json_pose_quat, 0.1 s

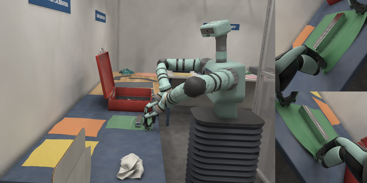R 446 3 12, 0 0 -100, 97 23 0, 0, tips 15 38 101, 18 48 104, 4 44 102. L 449 194 10, 0 0 -100, -98 18 0, 0, tips 12 -45 99, 18 -43 103, 3 -43 103. Base. Camera 457 1514 528, 5 -97 -23, -100 -6 4
{"right": {"position": [0.446, 0.003, 0.012], "rotation": [0.001, -0.620, -0.785, -0.002], "gripper": 0.000, "thumb": [0.015, 0.038, 0.101], "index": [0.018, 0.048, 0.104], "middle": [0.004, 0.044, 0.102]}, "left": {"position": [0.449, 0.194, 0.010], "rotation": [0.001, -0.639, 0.769, -0.002], "gripper": 0.000, "thumb": [0.012, -0.045, 0.099], "index": [0.018, -0.043, 0.103], "middle": [0.003, -0.043, 0.103]}, "base": [0.000, 0.000, 0.000]}

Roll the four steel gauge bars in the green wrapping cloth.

{"right": {"position": [0.447, 0.002, 0.010], "rotation": [0.001, -0.620, -0.785, -0.001], "thumb": [0.017, 0.064, 0.086], "index": [0.016, 0.026, 0.093], "middle": [0.004, 0.038, 0.099]}, "left": {"position": [0.449, 0.194, 0.011], "thumb": [0.013, -0.037, 0.105], "index": [0.017, -0.045, 0.106], "middle": [0.003, -0.043, 0.106]}}
